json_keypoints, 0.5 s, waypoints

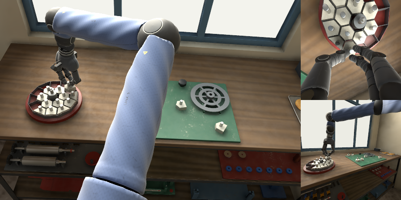R 856 73 97, 6 10 -99, 52 85 12, 1, tips 0 -14 176, 15 14 179, -15 5 176. Base. Camera -4 -320 986, 67 1 -74, 9 -99 7
{"arm": {"points": [848.8, 61.3, 215.8, 850.4, 64.4, 95.4, 861.2, 82.0, 97.8], "thumb": [0.0, -13.6, 176.2], "index": [15.2, 14.2, 178.6], "middle": [-15.2, 5.0, 175.7]}, "base": [0.0, 0.0, 0.000]}

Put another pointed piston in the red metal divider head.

{"arm": {"points": [849.2, 57.1, 205.4, 851.5, 64.1, 85.2, 861.3, 81.3, 88.1], "thumb": [0.0, -7.7, 173.7], "index": [15.2, 5.8, 175.5], "middle": [-15.2, 4.4, 175.4]}, "base": [0.0, 0.0, -0.001]}
